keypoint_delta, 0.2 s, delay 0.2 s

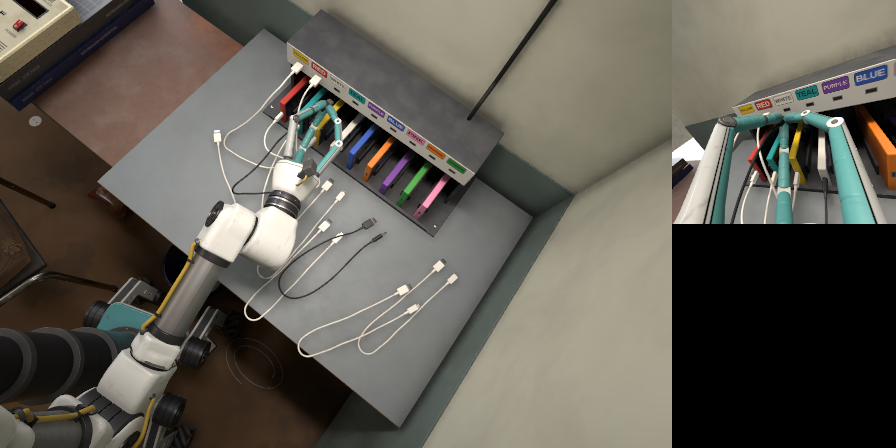R 36 691 456, 33 5 94, 58 77 -25, 4, tips 0 -9 199, 6 3 198, -9 5 199. Base. Camera 841, 8 95 31, 100 -8 0

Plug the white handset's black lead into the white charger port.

R510511517494489500489483505t499506498i497498498m507494497 B500500500
